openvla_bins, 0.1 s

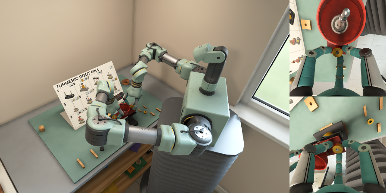R -76 58 1167, -19 81 56, 97 24 -3, 31, tips 0 -24 147, 22 9 146, -16 15 145. L -174 118 1090, 6 66 75, 98 9 -17, 28, tips 0 22 145, 17 -17 146, -20 -3 144. Base. Camera 986, 6 -74 -67

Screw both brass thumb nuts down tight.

128 128 129 130 121 122 57 128 128 128 128 128 128 128 128 128 128 128 128 128 122 118 57 128 128 128 128 128 128 128 127 128 128 128 128
